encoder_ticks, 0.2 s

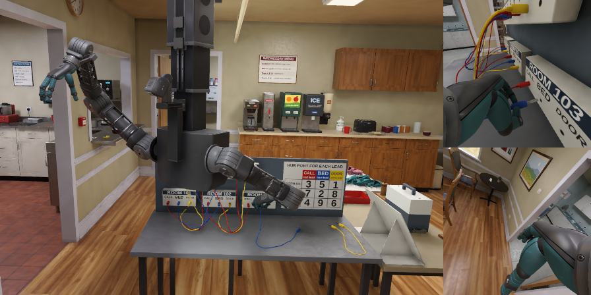R joints 152 44 -101 81 -73 99 -143, 470 -252 739, 0 0 -100, 100 0 0, 96, tips 15 -12 123, 21 106 124, 4 106 125, -13 107 122. L joints -45 46 -117 84 -105 -59 115, -484 150 84, -42 -26 -87, -53 85 0, 1, tips 16 -36 106, 18 -60 107, 6 -45 63, -10 -43 56. Torso joints 411. Base. Camera 1198 952 812, -82 -53 -19, -55 84 3
3773,2544,896,2966,1212,3171,416,96,15,-12,123,21,106,124,4,106,125,-13,107,122,1531,2570,714,3005,853,1381,3357,1,16,-36,106,18,-60,107,6,-45,63,-10,-43,56,411,0,0,2048

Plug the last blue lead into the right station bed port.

3773,2544,896,2966,1212,3171,416,96,15,-12,123,21,106,124,4,106,125,-13,107,122,1530,2575,713,3012,852,1378,3353,0,20,-54,94,23,-41,93,7,-45,63,-10,-42,56,411,0,0,2048
